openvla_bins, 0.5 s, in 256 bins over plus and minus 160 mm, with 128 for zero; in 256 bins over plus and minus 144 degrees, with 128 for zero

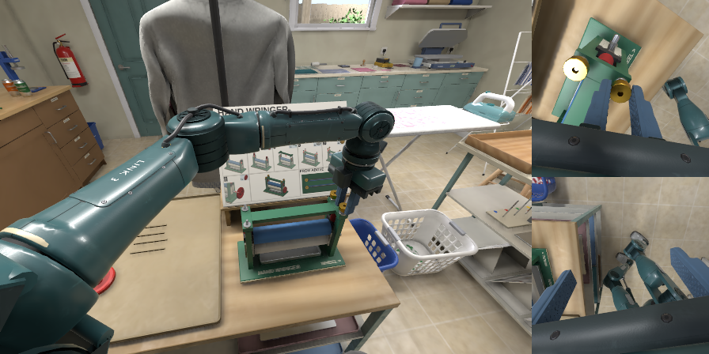R 391 120 201, 0 80 59, 42 54 -73, 110. L 190 68 509, 0 80 60, 44 54 -72, 22. Base. Head 21 36. Camera 572, 0 -80 -59

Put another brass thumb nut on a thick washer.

128 128 128 128 128 128 255 128 128 128 128 128 128 87 128 128 128 128 128
